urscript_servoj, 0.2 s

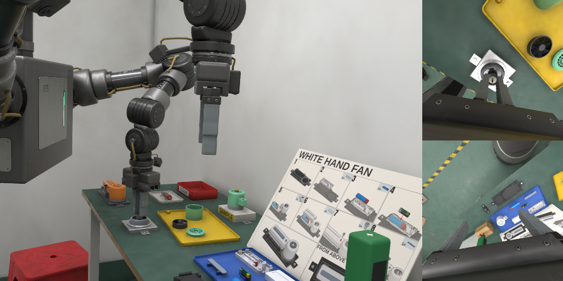R joints -34 141 42 97 -79 39 134, 496 -394 331, 0 0 -100, 0 100 0, 110. L joints 106 6 -120 133 -58 -6 79, 346 97 50, 0 0 -100, 74 -67 0, 16. Torso joints 686. Camera 454 -1014 414, 8 99 -13, 100 -7 6
servoj([-0.5929, 2.4682, 0.7328, 1.6975, -1.3745, 0.6869, 2.3458]) # right
rq_move(0) # right
servoj([1.8513, 0.1009, -2.0993, 2.3135, -1.0124, -0.1100, 1.3736]) # left
rq_move(217) # left
set_torso([0.686])

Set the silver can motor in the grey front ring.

servoj([1.8379, 0.0984, -2.1061, 2.3069, -1.0131, -0.1234, 1.3690]) # left
rq_move(237) # left
